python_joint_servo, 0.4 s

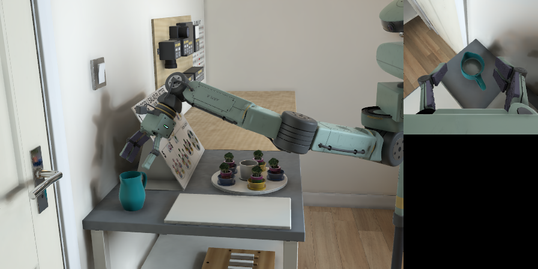R joints -41 105 79 70 117 91 -67, 942 154 139, 48 42 -77, 66 -75 0, 96. Torso joints 533. Base. Camera 647 1368 545, 9 -96 -26, -100 -8 -3
arm.servo_j([-0.717, 1.828, 1.386, 1.218, 2.045, 1.583, -1.176])
arm.gripper.move(0.096)
torso.move(0.533)
base.move(0.000, 0.000, 0.000)

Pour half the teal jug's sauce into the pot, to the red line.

arm.servo_j([-0.726, 1.755, 1.436, 1.234, 2.091, 1.507, -1.193])
